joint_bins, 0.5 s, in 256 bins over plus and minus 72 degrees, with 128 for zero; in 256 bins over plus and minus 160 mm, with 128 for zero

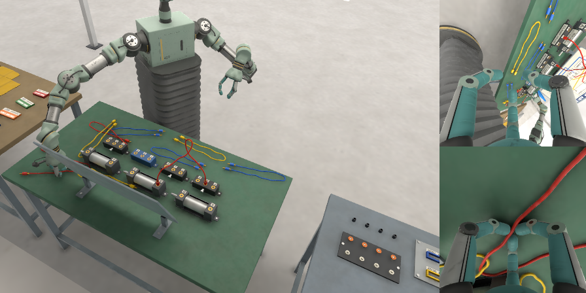R joints 50 78 -89 45 -86 63 -36, 305 -759 -2, 4 -7 -100, -95 32 -6, 11, tips 0 -14 132, 12 7 132, -12 7 131. L joints 42 35 -18 128 131 -137 -74, 427 151 241, 19 -51 -84, 96 -10 27, 40, tips 0 28 146, 24 -14 146, -24 -14 147. Torso joints 436. Base. Camera 1530 -677 1234, -57 41 -71, 54 84 6

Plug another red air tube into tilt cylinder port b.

128 128 128 128 128 128 128 0 128 130 128 127 128 127 129 127 128 128 128 128 128 128 128 128 71 128 128 128 128 128 128 128 128 128 128 128 128 128
